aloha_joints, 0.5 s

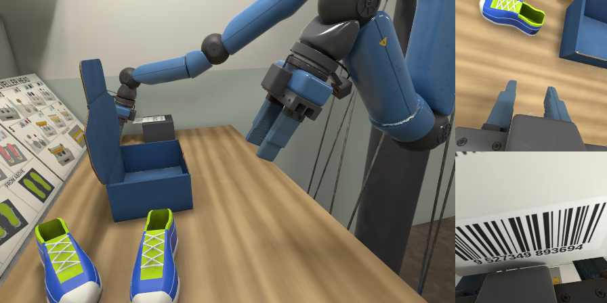R joints 20 50 31 9 -61 156, 736 -420 32, 37 1 -93, -2 100 0, 94. L joints 14 -5 143 16 -111 -2, 424 241 181, 47 -15 -87, 0 -99 17, 41. Torso joints 726. Base. Camera 576 614 322, -23 -91 -35, -96 26 -3
[0.243, -0.087, 2.489, 0.285, -1.942, -0.039, 0.44, 0.345, 0.869, 0.546, 0.153, -1.063, 2.727, 1.00, 0.726, 0.000, 0.000, 0.000]

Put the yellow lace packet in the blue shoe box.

[0.243, -0.086, 2.488, 0.284, -1.943, -0.038, 0.44, 0.344, 0.867, 0.546, 0.153, -1.057, 2.726, 0.57, 0.726, 0.000, 0.000, 0.000]
